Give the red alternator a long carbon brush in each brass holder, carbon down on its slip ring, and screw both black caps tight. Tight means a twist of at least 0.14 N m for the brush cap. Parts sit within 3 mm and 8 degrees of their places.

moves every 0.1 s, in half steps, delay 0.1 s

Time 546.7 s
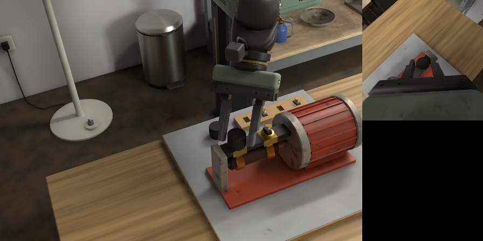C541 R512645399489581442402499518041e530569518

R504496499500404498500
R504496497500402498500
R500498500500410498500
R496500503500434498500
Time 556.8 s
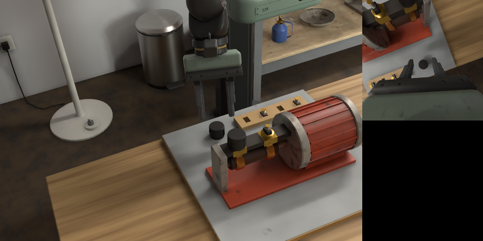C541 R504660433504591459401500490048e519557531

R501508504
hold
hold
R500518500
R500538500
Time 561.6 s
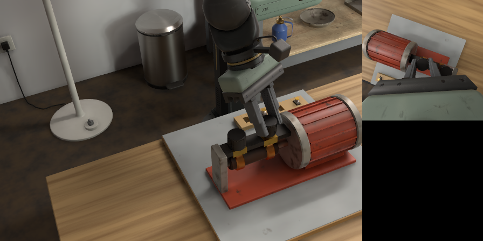C541 R527644406529591472431500428031e520584512

hold
hold
R498498498500514500500
R497498496500534500500
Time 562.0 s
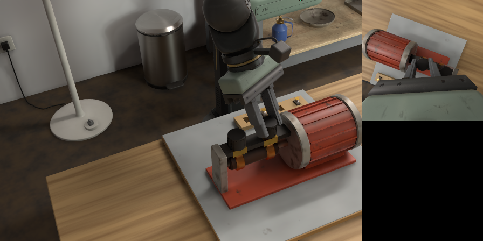C541 R527644406528591471429500430031e520583512

R497498496500566500500
R495498497500594500500
R495498497500606500500
R496498499500610500500
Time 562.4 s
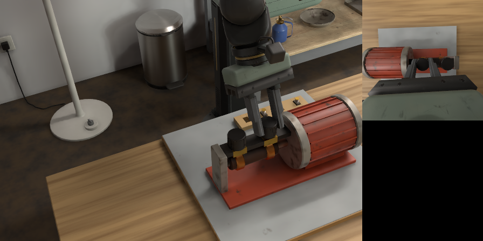C541 R527644405509591461403500477031e531571517

R496498499500610500500
R496498501500610500500
R496498501500608500500
R496498501500604500500
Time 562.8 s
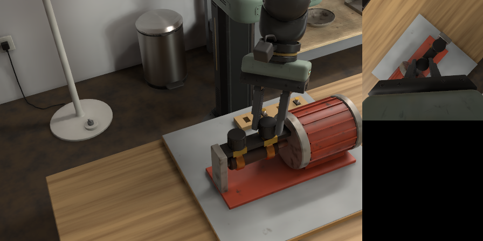C541 R525644405477592467418500557031e550577512

R498498500498582500500
R500498500498550500510
R502498498498512500500
R502500498498476500500
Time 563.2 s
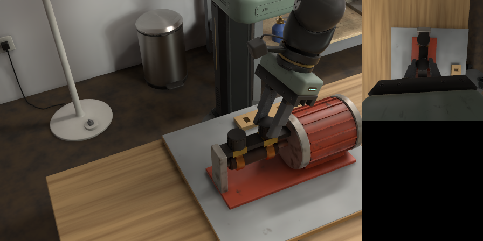C541 R525644406464592482456500590041e551589507

R502500498500436500500
R502500498500408500500
R504500499500394500500
R506500499500390500500
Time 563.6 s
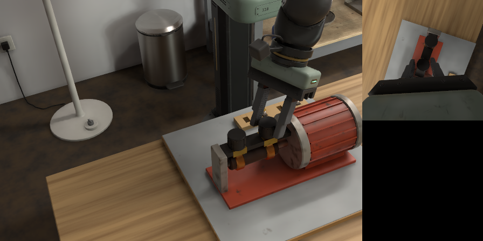C541 R525644405478592466417500555041e546573514

R506500499500390500500
R504500499500390500500
R504500499500388500500
R502500500500386498500
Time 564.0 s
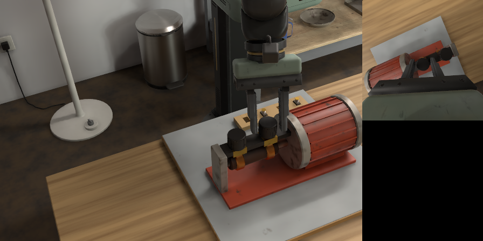C541 R527644405510592461403499474041e527573516

R500500502500402498500
R498502502500430498484
hold
R500502500500508500500
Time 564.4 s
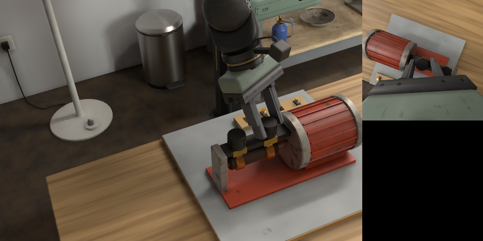C541 R527644406532591474438500422031e520587510

R497502496500552500500
R495502497502592500500
R495504497502610500500
R494504499500612500500
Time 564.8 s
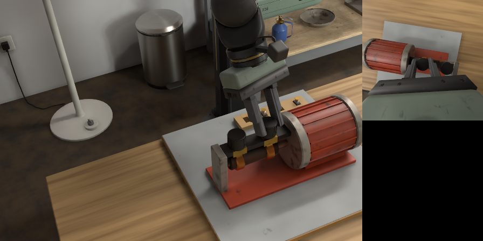C541 R527644405516591462409500460031e527572516

R494504501500612498500
R496504501502610498500
R496504503502612498500
R496502503500614498500
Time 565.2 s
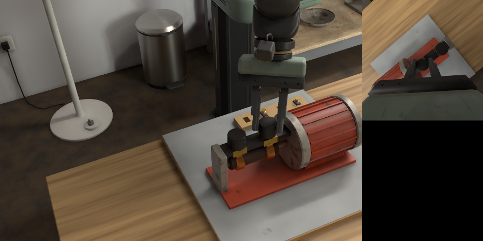C541 R526644405483591463409500542031e548573514

R498502502500602498500
R500502502500576500500
R502502500498540500510
R502502498498498500500
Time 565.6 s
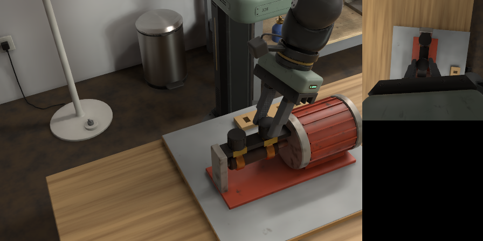C541 R525644406464591482455500589031e552590507

R504502497500460500500
R502500498500424500500
R502498498500400500500e457410542
R504498499500392500500
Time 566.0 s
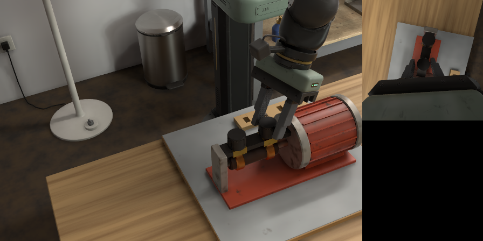C541 R525644405474591469424500565041e548575513

R506500499500390500500
R506500499500390500500
R504498499500390498500
R504500499500386498500
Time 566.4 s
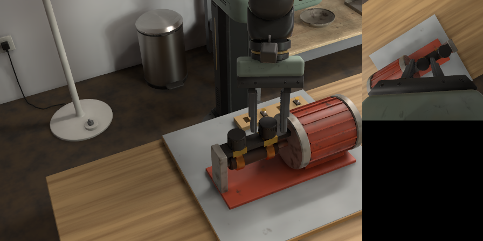C541 R527644405505591460401499487041e529571517

R502500500500388498500
R498502502500414498500
R498502502500446500484
R500500502500486500500
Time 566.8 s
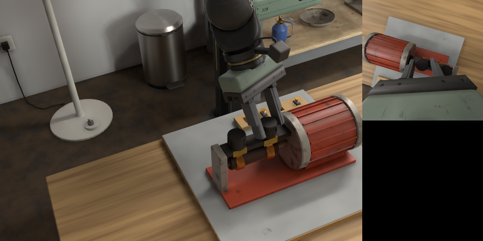C541 R527644405531591473434499425041e520587511

R500502498502524500500
R497502496500568500500
R497502496500602500500
R495502497500612500500
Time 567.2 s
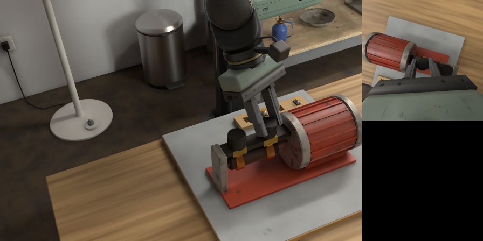C541 R527644405521591465415499448031e524574516

R496504499500612498500
R496504499500612498500
R496504501502612498500
R496502501500614498500
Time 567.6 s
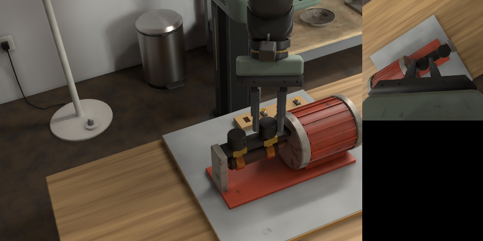C541 R526644405487591461405500530031e544571515

R496502501500614498500
R498502500500594498500
R500502500498564500500
R500502500498536500500
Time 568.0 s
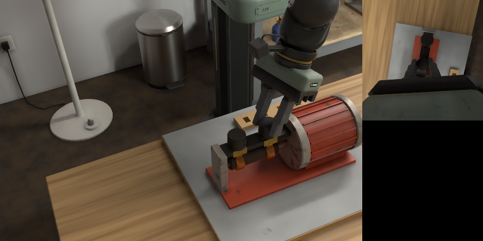C541 R525644406465592481450499587031e551589507

R502502498
R502502498
hold
R502502498498500500510
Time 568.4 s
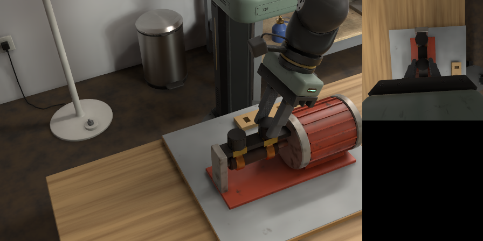C541 R525644406463592484459500591031e551592506

R502502498498488500500
R501502496498472500500
R502496498498444500500
R502498498500414500500
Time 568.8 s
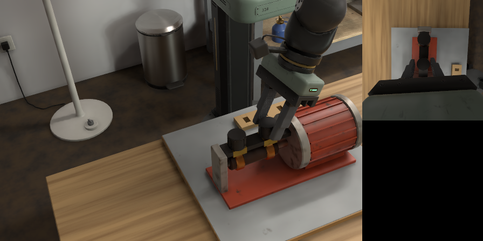C541 R525644405466591478445500584041e552582510

R502498500500396500500
R504500497500390500500
R506500499500390500500
R504500499500390500500
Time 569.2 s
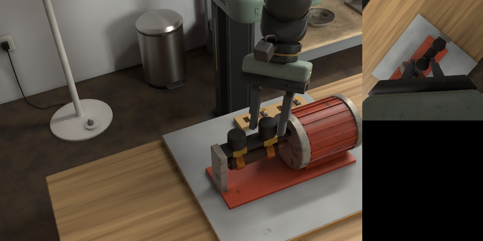C541 R526644405491591460402500520041e538570516

R502500500500388500500
R502500500500386498500
R500498502500398498500
R498500502500424498500
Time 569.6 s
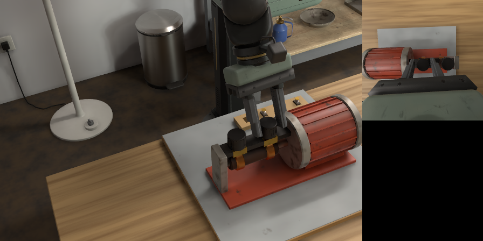C541 R527644405524591467420499440041e521581513

R500502502502460500484
R500502500502502500500
R500502500500542500500
R495502497500582500500
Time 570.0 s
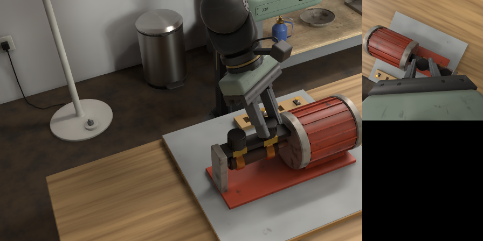C541 R527644406530591472432500427031e520582512

R495502497500608500500
R494502499500614500500
R494502501502612500500
R496502501502610498500
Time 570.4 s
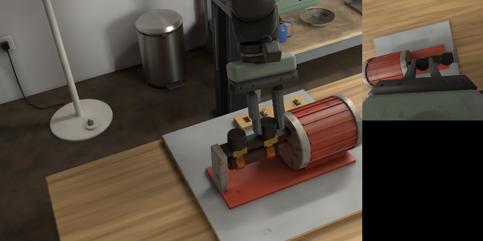C541 R526644405501591459400500497031e536570517

R496502503500612498500
R496502503500614498500
R498502502500606498500
R500502502500580500500
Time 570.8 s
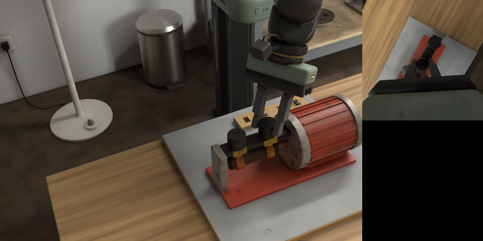C541 R525644405470591472432500573031e552582510

R502502500500548500510
R502502500498508500500
R504502497498468500500
R502498498500430500500
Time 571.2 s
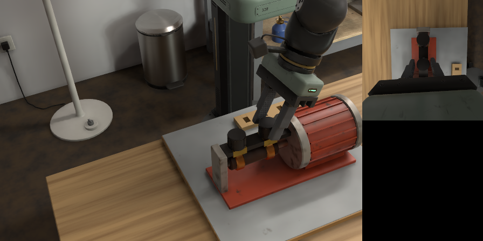C541 R525644406465591480451500587041e552585509

R502500498500404500500
R502500500500394500500
R506498499500390500500
R506500497500388500500
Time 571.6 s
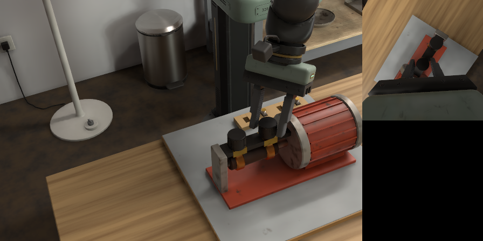C541 R526644405486591462406500533041e541570516

R504498499500390500500
R504500501500388498500
R502500500500386498500
R498500500500408498500
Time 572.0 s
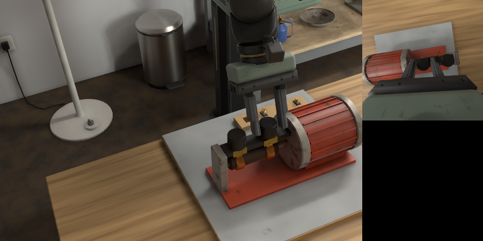C541 R527644405520591464413499450041e522578514

R498502502502438500484
R500502502502478500500
R500502500500516498500
R497502496500560500500
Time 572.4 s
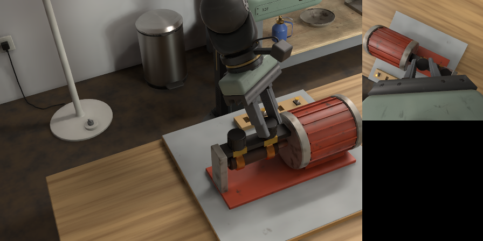C541 R527644406530591472433500426031e520585511

R495504497502596500500
R495504497500612500493
R494504499500612500504
R496504501502612498500
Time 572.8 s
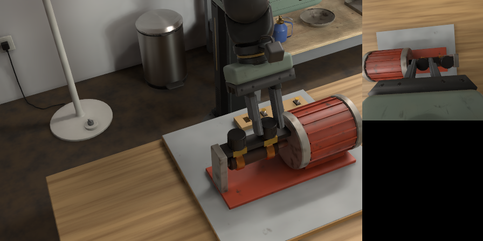C541 R527644405506591459401500484031e533570517

R496504501502612498500
R496504503500612498500
R496504503500616498500
R498504502500598498500
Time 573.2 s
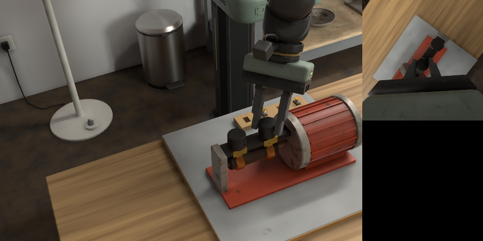C541 R525644405474591469423500564031e551579511

R500502500498568500510
R502502500
R502504498500492500500
R500500498500452498500
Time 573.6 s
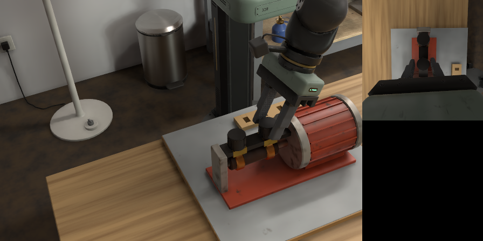C541 R525644406464591481454500589041e552588507

R502500498500418498500
R504498499500400500500
R504500497498392500500e424438533
R504500499498388500500
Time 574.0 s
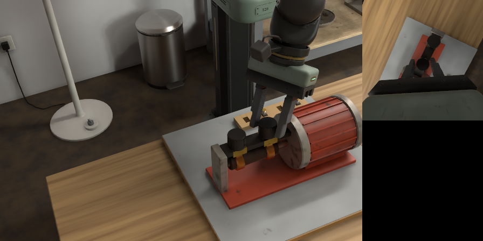C541 R526645405486591462406500535041e543571515

R504496499500390500500
R506498499502390500500
R504502499500386500500
R500500502500392498500
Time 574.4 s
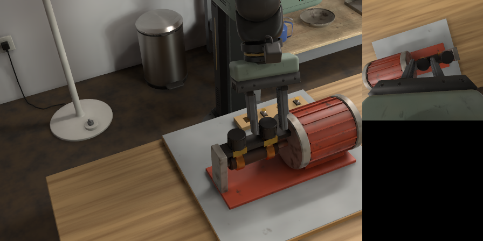C541 R527644405515592462408499462041e524576515

R498502502500420498500
R500502502500454498484
R500500502500492500500
R500502498502532500500
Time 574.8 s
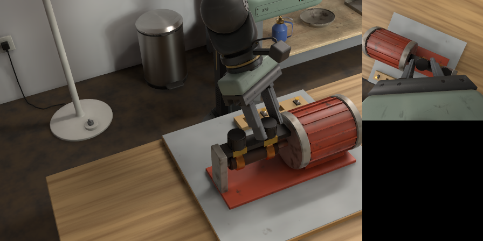C541 R527644405531591473436499423041e520587511

R498500498502576500500
R496500499500604500500
R496500501500612500500
R494500501500612500500
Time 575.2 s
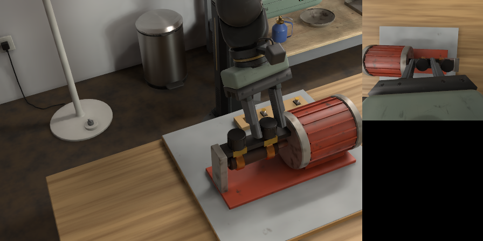C541 R527644405512591461404500472031e529571516

R494500501500612500500
R496500503502610500494
R496500503502612500500
R498500502500610500500
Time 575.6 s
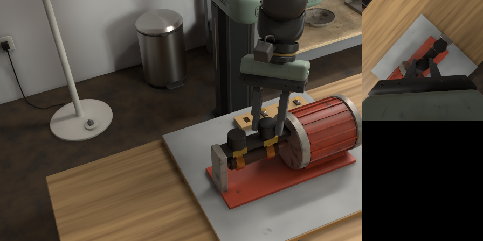C541 R525644405475591468422500563031e549576513

R500500502498586500500
R502500502498556500500
R502500500500530500500
hold
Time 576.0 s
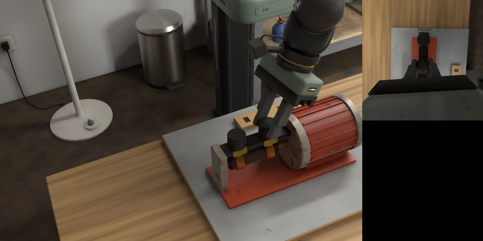C541 R525644406463591483458500591031e551592506

hold
hold
R504500497500484500510
R506500497500464500500
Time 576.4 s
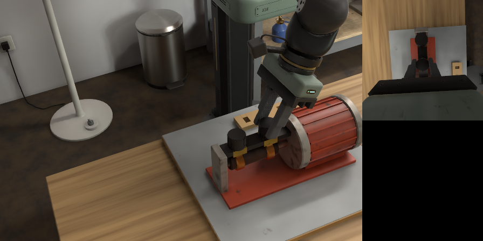C541 R525644406463591484459500591031e551591506

R504500497500434500500
R502500498500408500500
R502498500500394500500
R506500499500390498500
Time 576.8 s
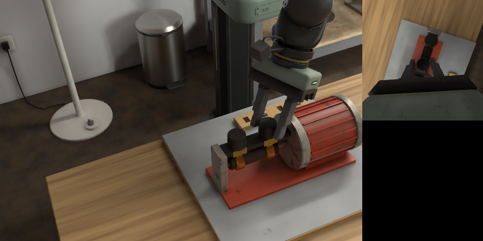C541 R525645405477591466417500556041e546573514

R506500499500388498500
R504500499500388500500
R504500499500388500500
R504498499500386498500
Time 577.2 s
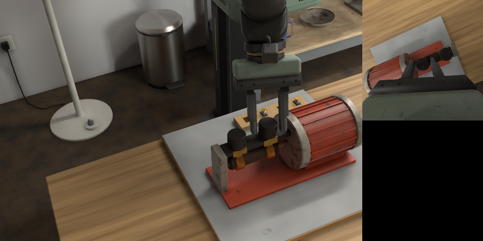C541 R527644405514591462407499464041e526573516

R500500502500402498500
R496502503500430498484
hold
R498502498500510500500
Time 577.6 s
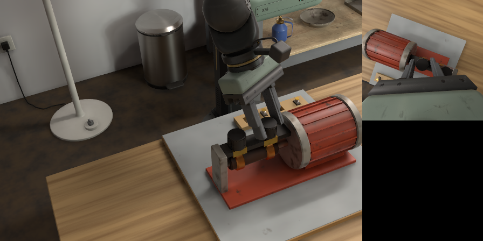C541 R527644406532591474438500422031e520588510

R497502496500552500500
R495502497500590500500
R495502497502610500500
R494504499502614500500
